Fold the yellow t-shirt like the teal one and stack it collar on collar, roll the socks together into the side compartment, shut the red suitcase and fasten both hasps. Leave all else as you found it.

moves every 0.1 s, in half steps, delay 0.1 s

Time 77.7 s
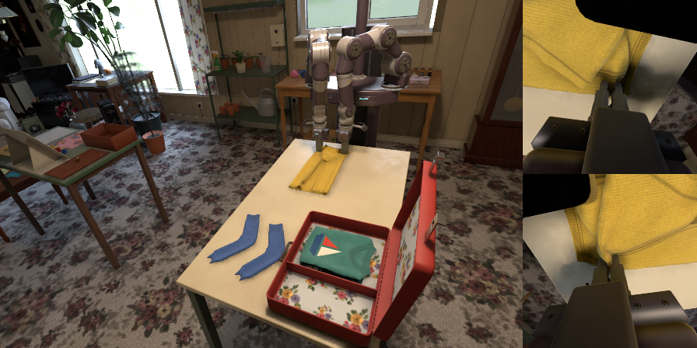C533 R559688590498600497455497411006e558562578 L588687576500600500545500589008e589561577

R499504502500500500500 L502504501500500500497
hold
R499504502500500500497
hold
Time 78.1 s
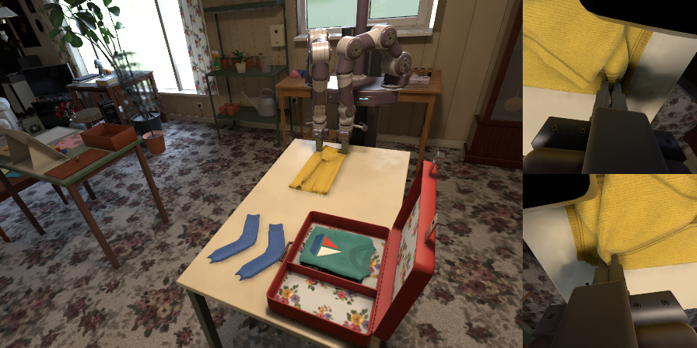C533 R559688590499600497455497411006e558563578 L588687576499600500545500589008e589561577

hold
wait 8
R497486497504500499500 L501488496
R495468492507500498500 L496470492501500498500
R494458487505500498500 L493458489501500498497
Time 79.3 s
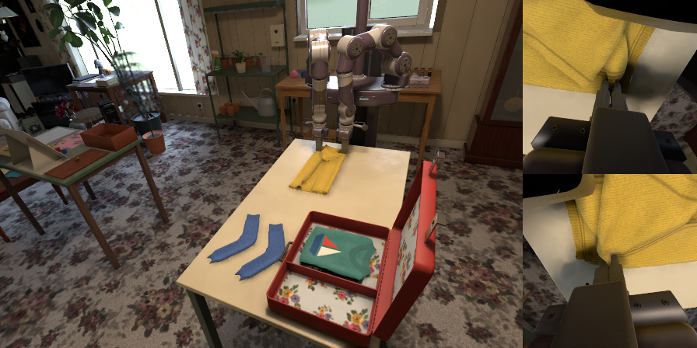C533 R558685589499600500455499411005e557559579 L588685575500600500545500589007e590558577

R494458487 L494456487
R493458485 L495456485
R493458485 L491458484
R492458482 L490460481
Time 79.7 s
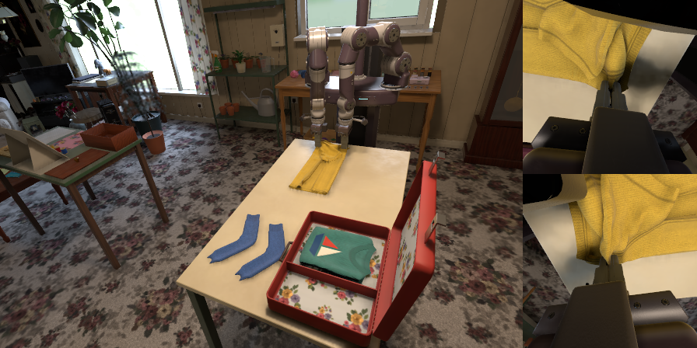C533 R557676586500600500455500411005e556549583 L586676572500600500545500589007e594549576

R490460480 L489460479
R489460477 L487460476
R489462477 L489464477
R487464476 L488464474
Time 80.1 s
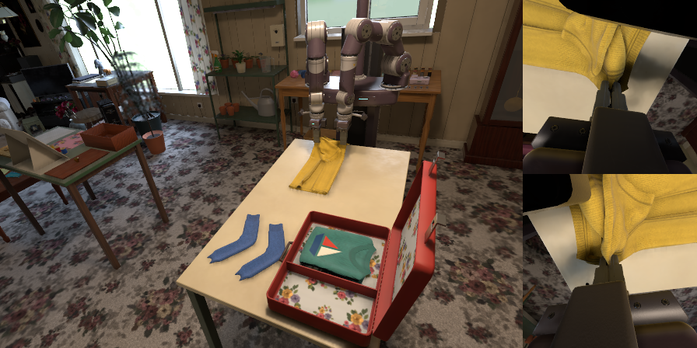C533 R554668581500600500455500411005e555541587 L584667567500600500545499589007e598543575

R486466474 L486466474
R487466472 L484466473
R485468471 L485470471
R485470471 L485472471
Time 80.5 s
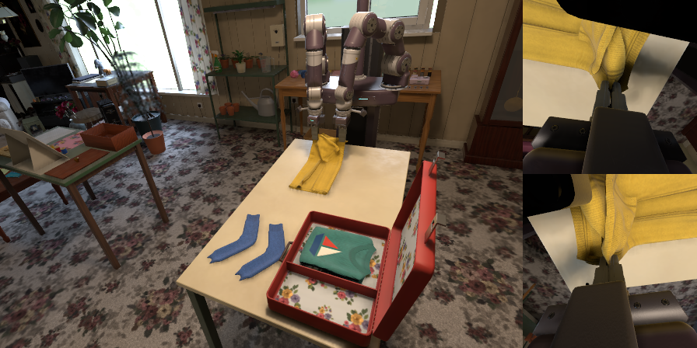C533 R551661575500600500455501411005e554536590 L581661561500600500545499589007e601538573

R483472470 L486474469
R484474469 L484476467
R482478468 L483478466
R483480466 L483480466
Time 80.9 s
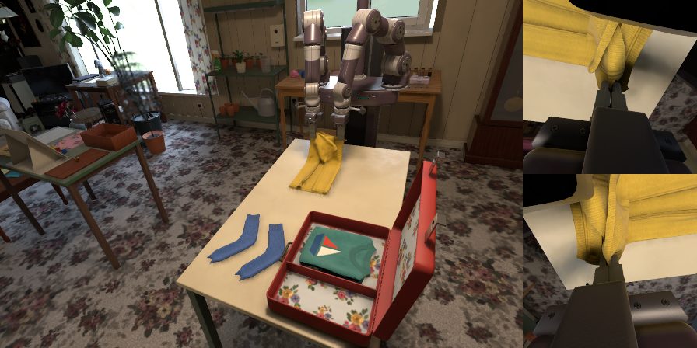C533 R548656568500600500455501411005e553533592 L577656554500600500545499589007e603536571

R483482466 L483482466
R483484466 L483484466
R483488466 L483488466
R483490466499500502500 L481490463
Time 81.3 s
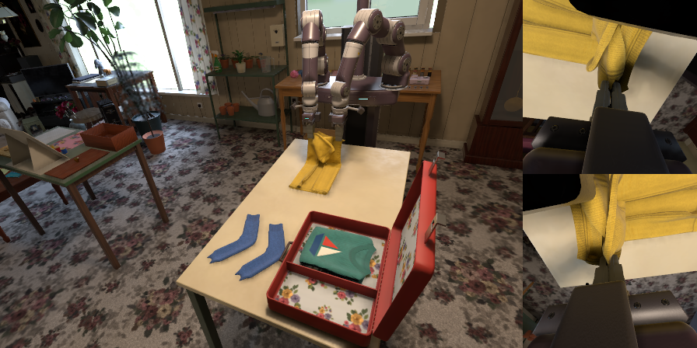C533 R544653561500600501455501411005e551533591 L573652547501600501545499589007e603537568

R483492466 L481494463
R481494465 L483496464
R481496465 L483498464
R483500466 L481500463
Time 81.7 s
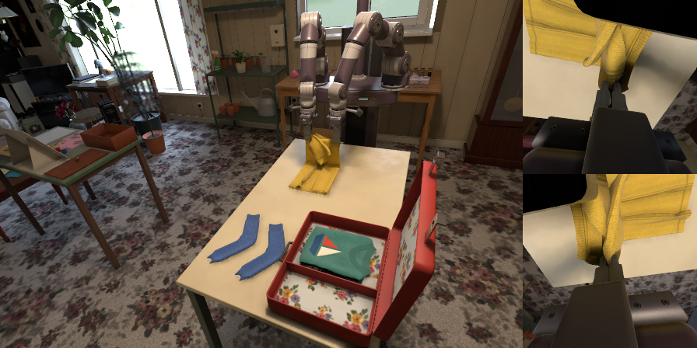C533 R540652553500600501455501411005e549535588 L570652539501600501545499589007e602539564

R483502464 L481504465
R483506466 L483506466
R483510466 L483508464
R482512468 L483512466
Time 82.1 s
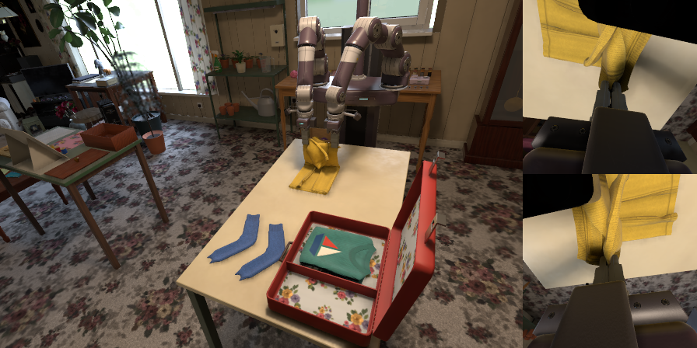C533 R537653547500600501455501411005e548538586 L566653532501600501545499589007e601543561

R482512468 L484514467
R484516469 L484516467
R486518469 L486518469
R485520471 L487522472
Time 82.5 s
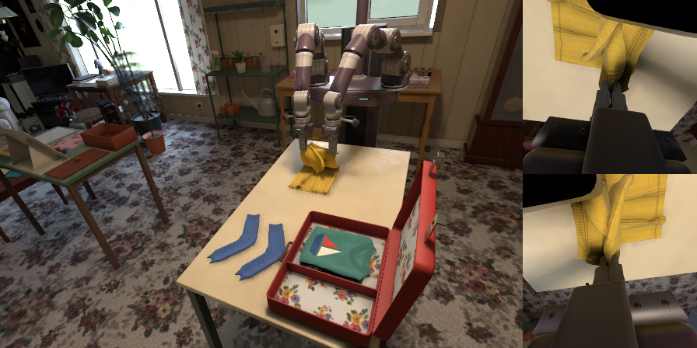C533 R533657539500600501455501411005e546544581 L562656525501600501545499589007e599548557

R484522473 L485524471
R486524474 L485526471
R488526474 L488528474
R487528476 L490528475
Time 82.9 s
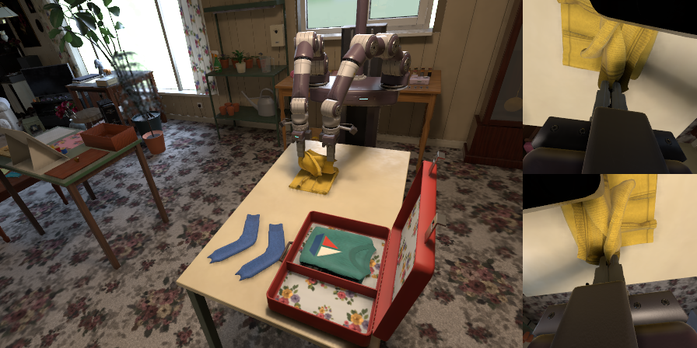C533 R530662533500600501455501411005e543551577 L559662518501600501545499589007e596556553

R487532478 L490530475
R489532479 L489532477
R490534480 L490534480
R492534482 L492536482
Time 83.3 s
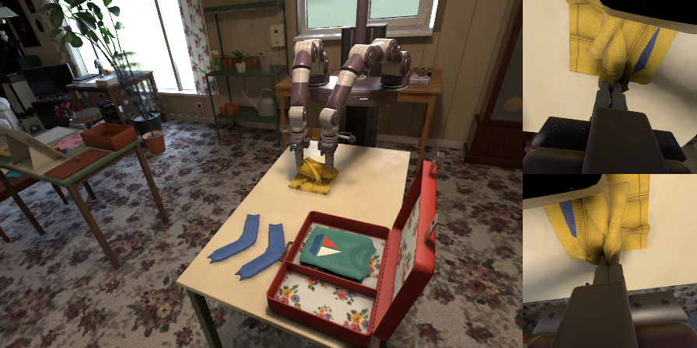C533 R527670528500600501455501411005e541561573 L556669512501600501545499589007e594567549

R491536484 L493536485
R492536487 L493536485
R492538487 L495538485
R494538487 L496540488
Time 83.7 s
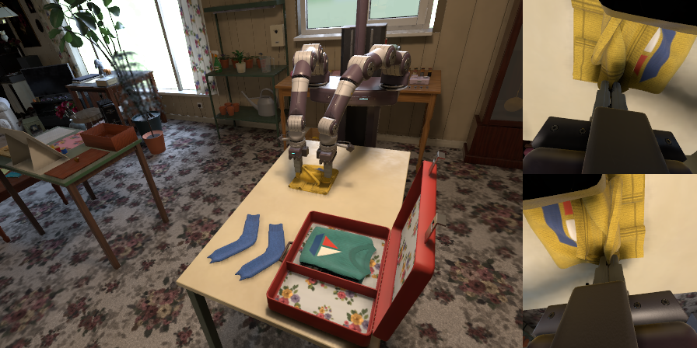C533 R525678524500600501455501411005e540570570 L554678509501600500545499589007e593577547

R495536490 L495536490
R499522497 L499522496
R500506500e496502488 Le495506492
Re496494488 L502500501
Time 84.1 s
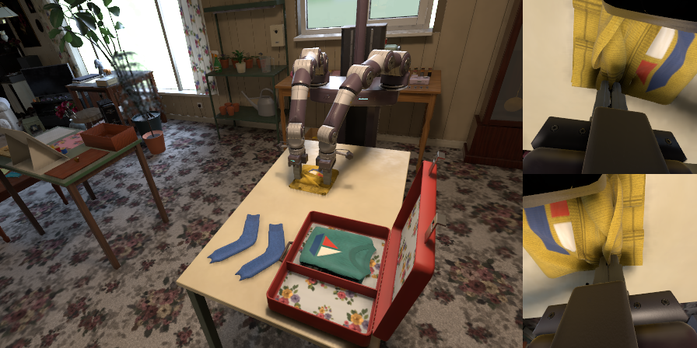C533 R524683523500600500455500411005e539576569 L554683507501600500545499589007e592583546

L502500501
hold
hold
hold
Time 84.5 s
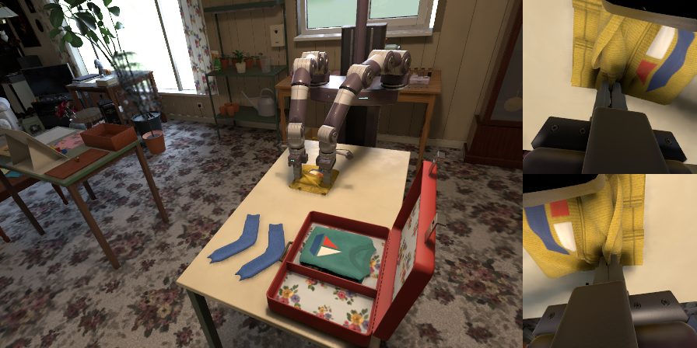C533 R525683523500600500455500411005e539574568 L554683507501600500545500589007e592582546

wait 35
R505484510 L505486508
R511470517 L508472518499502502500
R513464522 L511462523
R513462522 L511462523
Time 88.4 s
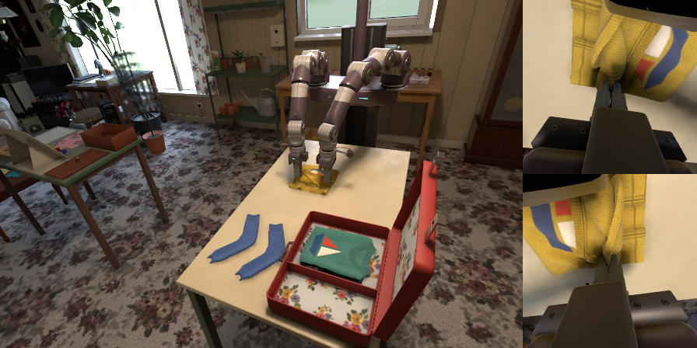C533 R526679525500600500455500411005e540568569 L555679510500600500545500589007e593575547

R514460526 L514460526
R517456530 L516456531
R518452532 L517452534
R517452534 L517452534
